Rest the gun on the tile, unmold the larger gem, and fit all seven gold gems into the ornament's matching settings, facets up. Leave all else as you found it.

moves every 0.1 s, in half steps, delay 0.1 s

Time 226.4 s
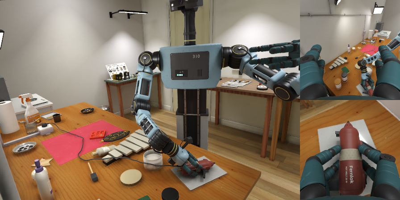C516 R540634424568572513519500402031t519476630i519523630m481528631r481475630e481584490 L576515378401507515515503599112t519566631i519434631m481434631r481566631e640553434

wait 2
R499500504t500508498i500487496m500481494r500516495
R499502504t500502500i500496499m500494499r500505499
R499504504500500502500t500499500i500501500m500501500r500499500
Rt500496500i500503500m500503500r500497500
Rt500494500i500505500m500504500r500495500
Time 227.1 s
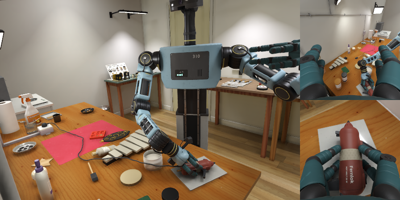C516 R540634424569572513519500402033t519475630i519525630m481529631r481474630e481584490 L576515378401507515515503599112t519566631i519434631m481434631r481566631e640553434

Rt500480500i500520500m500518499r500481500
Rt500480500i500523500m500520499r500480500
Rt500487500i500516500m500520499r500486500
Ri500506500m500510499
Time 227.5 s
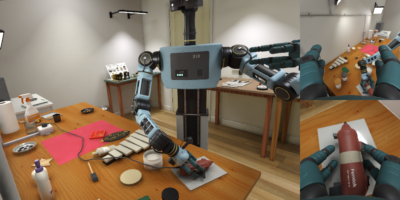C516 R540635424568572513519500402066t519458631i519540631m481542631r481460631e481584490 L576515378401507515515503599112t519566631i519434631m481434631r481566631e640553434

Rm500499500r500497500
Rm500495501r500498501
Rr500499501
hold
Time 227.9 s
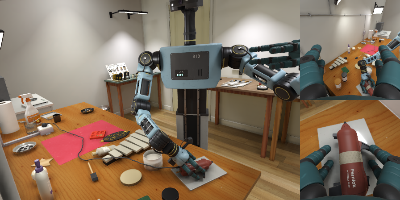C516 R540635424568572513519500402076t519454631i519546631m481549631r481453631e481584489 L576515378401507515515503599112t519566631i519434631m481434631r481566631e640553434

Rr500501500
hold
hold
R498494501
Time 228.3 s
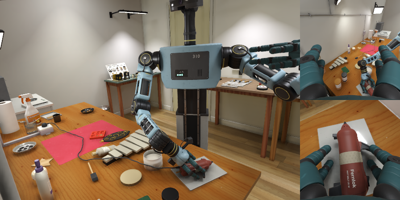C516 R540635424568572513519500402076t519454631i519546631m481547631r481454631e481584489 L576515378401507515515503599112t519566631i519434631m481434631r481566631e640553434

R497480503
R497462503
R499444504
R500432502
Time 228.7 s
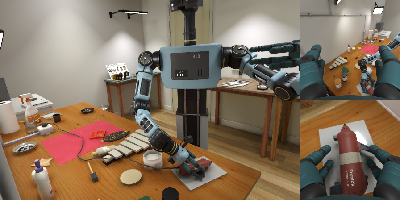C516 R540632424568572513519500402076t519454631i519546631m481546631r481454631e480584490 L576515378401507515515503599112t519566631i519434631m481434631r481566631e640553434

R500424502502500500500
R500424502
R500434502
R499448504
